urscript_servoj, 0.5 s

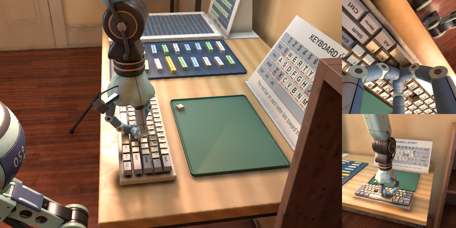R joints 5 15 136 3 19 -122, 306 -30 34, 0 0 -100, -40 92 0, 0, tips 0 -7 132, 5 4 132, -7 3 132. Torso joints 211. Base. Camera 325 -637 480, 8 83 -55, 100 -9 1
servoj([0.0927, 0.2563, 2.3677, 0.0593, 0.3382, -2.1272])
rq_move(255)
set_thumb([0.000, -0.007, 0.132])
set_index([0.005, 0.004, 0.132])
set_middle([-0.007, 0.003, 0.132])
set_torso([0.211])
set_base([0.000, 0.000, 0.0000])

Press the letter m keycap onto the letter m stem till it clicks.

servoj([0.0658, 0.2353, 2.3494, 0.0408, 0.3764, -2.0907])
set_thumb([0.000, 0.001, 0.128])
set_index([-0.005, -0.003, 0.125])
set_middle([0.003, -0.002, 0.126])
